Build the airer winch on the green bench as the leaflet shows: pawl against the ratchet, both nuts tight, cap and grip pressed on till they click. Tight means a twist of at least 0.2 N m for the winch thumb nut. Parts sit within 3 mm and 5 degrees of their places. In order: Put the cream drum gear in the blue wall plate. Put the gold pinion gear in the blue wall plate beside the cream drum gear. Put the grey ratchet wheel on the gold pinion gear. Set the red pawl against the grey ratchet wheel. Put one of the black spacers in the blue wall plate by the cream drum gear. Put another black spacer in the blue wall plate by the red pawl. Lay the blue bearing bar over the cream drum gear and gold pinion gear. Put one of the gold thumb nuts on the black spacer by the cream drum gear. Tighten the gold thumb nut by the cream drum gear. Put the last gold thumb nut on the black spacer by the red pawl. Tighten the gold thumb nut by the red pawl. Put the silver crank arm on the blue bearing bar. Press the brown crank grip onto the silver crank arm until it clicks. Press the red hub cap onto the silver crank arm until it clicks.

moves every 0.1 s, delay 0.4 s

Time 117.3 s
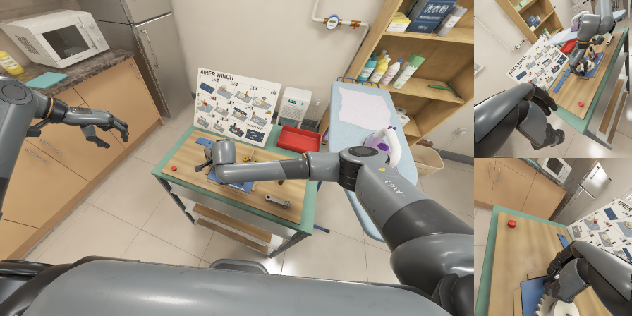C553 R473641351498600500457500590017t517528624i525561625m506563625r487542557e571577303 L396595343499600500424500435038t517481624i526426625m506426624r487460567e379583248

R500497500
R500492500
R500483500e502489504
R500475500e504485505
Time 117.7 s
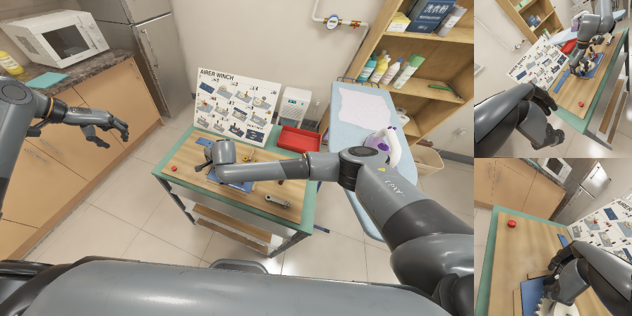C553 R473641351498600500457500590030t516523624i526570625m506570625r487541564e571577303 L396595343499600500424500435038t517481624i526426625m506426624r487460567e379583248

R508470498500504500500e509485503
R523471495500511499500
R539477493500517499500
R552488490500520500500
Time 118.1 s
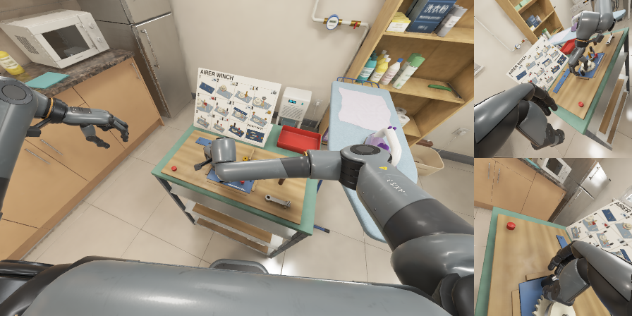C553 R473638351498600500457500590031t516523624i526570625m506570625r487541566e571575304 L396595343499600500424500435038t517481624i526426625m506426624r487460567e379583248

R559495489500521500500e539499482
R562500488499521499500e539497479
R561502488499521499500e537497477
R559503488499522499500e534498475
